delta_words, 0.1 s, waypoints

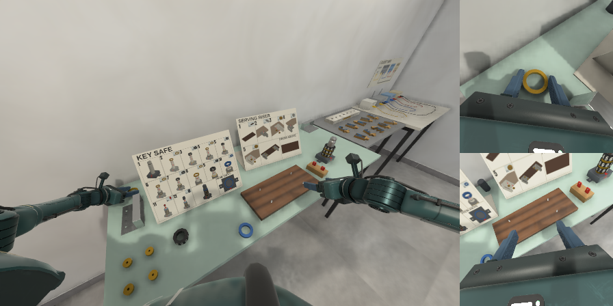R 317 418 372, -13 65 75, 98 -2 20, 78. L -486 608 492, 31 62 72, 92 0 -40, 49. Base. Camera 1404, 0 60 80, 100 0 0

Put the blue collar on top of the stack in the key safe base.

R left 39 down 23 near 11 tipaway 0 L right 3 up 31 near 6 tipaway 0 close 10 B500500500
